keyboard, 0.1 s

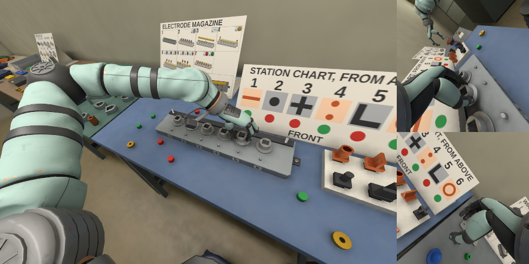R 479 252 109, 0 100 0, 29 0 96, 42, tips 13 12 104, 18 66 105, 3 66 106. L 74 335 273, 16 99 4, -93 13 36, 23, tips 13 -22 104, 18 -57 105, 3 -58 105. Base. Head 30 32. Camera 387, -12 73 67, 99 16 0

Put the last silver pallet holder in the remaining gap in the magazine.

L> d2 f1 k1 j2 x15
